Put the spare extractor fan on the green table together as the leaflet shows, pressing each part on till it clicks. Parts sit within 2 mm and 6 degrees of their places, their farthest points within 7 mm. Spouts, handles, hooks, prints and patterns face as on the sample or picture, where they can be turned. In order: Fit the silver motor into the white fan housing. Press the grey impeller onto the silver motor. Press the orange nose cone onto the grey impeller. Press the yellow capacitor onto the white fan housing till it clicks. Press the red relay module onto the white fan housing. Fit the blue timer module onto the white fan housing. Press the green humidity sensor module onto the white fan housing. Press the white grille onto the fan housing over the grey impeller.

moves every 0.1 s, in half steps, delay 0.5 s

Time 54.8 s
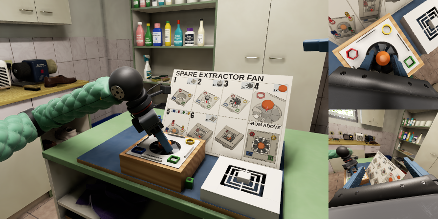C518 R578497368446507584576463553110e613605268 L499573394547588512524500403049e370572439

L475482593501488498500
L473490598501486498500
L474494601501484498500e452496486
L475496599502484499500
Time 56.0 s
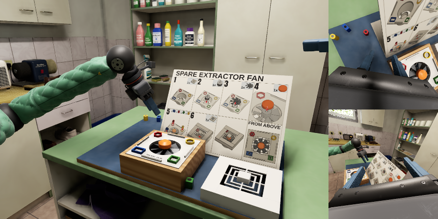C518 R578497368446507584576463553110e612606268 L488561438544587522545500411049e349565435

L476526587502486499500
L478530581502488499500e499510498
L484534560502492501500e500506500
L489534538500494500500e504510501
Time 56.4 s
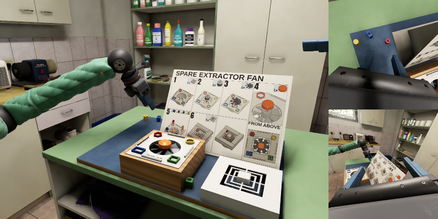C518 R577497368446507584576463553110e612605268 L482564461541586528556500417049e344566432

L495526517
L499518504
L501508498
L501502498
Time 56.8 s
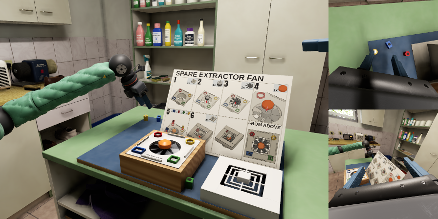C518 R577497368446507584576463553110e612605268 L477571481539586533565500424049e341567431

hold
hold
hold
hold
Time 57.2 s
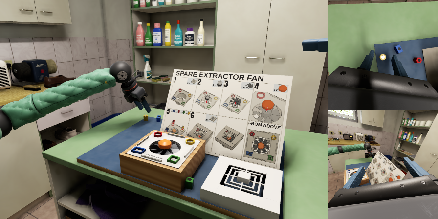C518 R577497368446507584576463553110e613606269 L475577487538586534567500426049e340569430

L501494496
L504494495
hold
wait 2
L501506496
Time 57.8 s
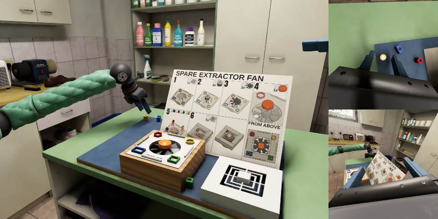C518 R577497368446507584576463553110e613606269 L475578487538586534567500426049e340569430

L501516496
L501522496
L499522498
L499516498
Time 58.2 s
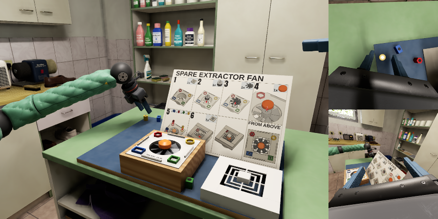C518 R577497368446507584576463553110e613606269 L476578487538586534567500426049e340569430

L501510498
hold
hold
hold
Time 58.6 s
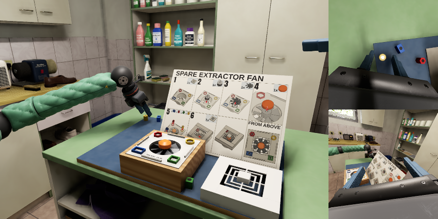C518 R577497368446507584576463553110e613606269 L476582486538586534567500426049e340570430

L499496496502498501460
L499496496502498501460
L501496498500500500460
L501496498500500500460
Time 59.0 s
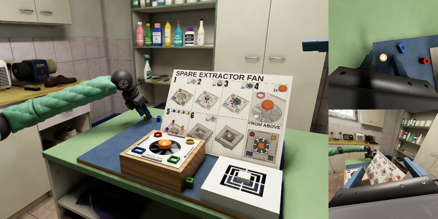C518 R577497368446507584576463553110e613606269 L476585487538586534567500426049e339571430

L501496498500500500479
hold
hold
hold
hold
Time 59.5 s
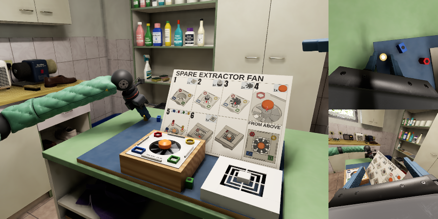C518 R577497368446507584576463553110e613606269 L476585487538586535567500426021e339571429

hold
L498480493
L495464488
L491450466500502500500
L488442442500504500500
L490444420500504500500
L498452408500506500500
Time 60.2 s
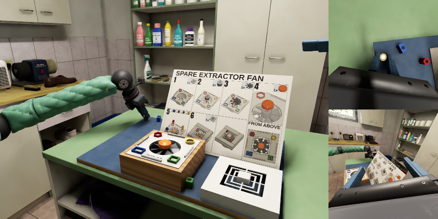C518 R577497368446507584576463553110e613606269 L476585486538586535567500426019e339571430

L510460403500506500500
L518466399500506500500
L525470397498508499500
L528474400498508501500e537494517
